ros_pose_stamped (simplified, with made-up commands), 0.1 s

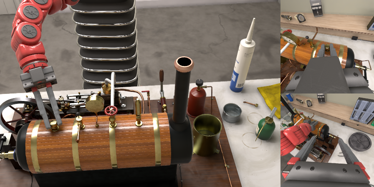R 749 -207 1315, 60 51 -62, 54 -83 -16, 80. L 879 30 1167, 77 38 -51, 44 -90 -1, 16. Camera 1370 287 1782, -69 -5 -72, -5 100 -3
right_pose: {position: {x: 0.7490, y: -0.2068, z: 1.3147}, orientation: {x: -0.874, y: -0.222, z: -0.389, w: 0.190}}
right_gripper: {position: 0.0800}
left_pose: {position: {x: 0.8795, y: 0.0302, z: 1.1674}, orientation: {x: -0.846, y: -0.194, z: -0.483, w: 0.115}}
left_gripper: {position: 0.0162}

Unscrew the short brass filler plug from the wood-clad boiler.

right_pose: {position: {x: 0.7491, y: -0.2065, z: 1.3152}, orientation: {x: -0.873, y: -0.222, z: -0.389, w: 0.190}}
left_pose: {position: {x: 0.8802, y: 0.0296, z: 1.1694}, orientation: {x: -0.846, y: -0.185, z: -0.488, w: 0.106}}
left_gripper: {position: 0.0322}
